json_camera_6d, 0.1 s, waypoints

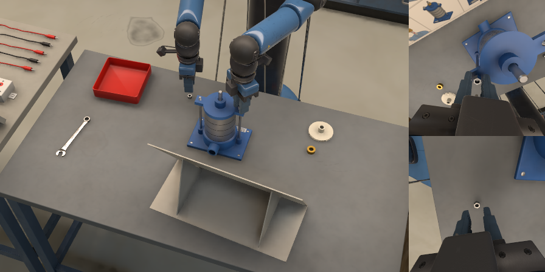R -49 -169 1854, 1 61 79, -10 79 -61, 26. L 107 -88 1631, 2 61 79, -49 -69 53, 21. Base. Camera 1426, -1 -61 -79
{"right": {"position": [-0.049, -0.169, 1.854], "rotation": [0.995, 0.073, -0.072, -0.102, 0.787, -0.608], "gripper": 0.026}, "left": {"position": [0.107, -0.088, 1.631], "rotation": [-0.870, 0.400, -0.289, -0.493, -0.687, 0.534], "gripper": 0.021}, "base": [0.000, 0.000, 0.000]}

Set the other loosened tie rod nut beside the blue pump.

{"right": {"position": [-0.049, -0.168, 1.854], "rotation": [0.995, 0.071, -0.071, -0.100, 0.787, -0.609], "gripper": 0.026}, "left": {"position": [0.107, -0.088, 1.630], "rotation": [-0.915, -0.310, 0.260, 0.404, -0.731, 0.550], "gripper": 0.021}, "base": [0.000, 0.000, 0.000]}
